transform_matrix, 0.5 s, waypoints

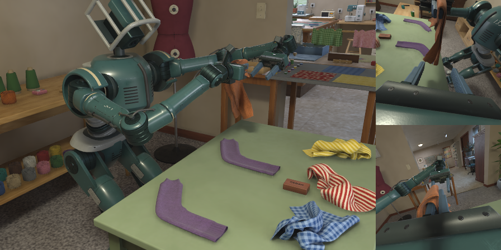R 487 167 1093, 11 99 -1, 99 -11 -5, 4. L 496 313 1031, -24 -83 -51, -96 28 1, 65. Base. Camera 1035 -1054 1362, -51 78 -35, 84 54 -2
right matrix: 0.047 0.993 0.106 0.487 0.001 -0.107 0.994 0.167 0.999 -0.047 -0.006 1.093; gripper: 0.004
left matrix: -0.135 -0.961 -0.241 0.496 -0.490 0.276 -0.827 0.313 0.861 0.007 -0.508 1.031; gripper: 0.065
base: 0.000 0.000 0.000

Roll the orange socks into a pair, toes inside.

right matrix: -0.254 0.958 0.133 0.486 0.037 -0.128 0.991 0.164 0.967 0.257 -0.003 1.096; gripper: 0.000
left matrix: -0.115 -0.961 -0.251 0.493 -0.420 0.276 -0.865 0.303 0.900 0.006 -0.435 1.041; gripper: 0.062
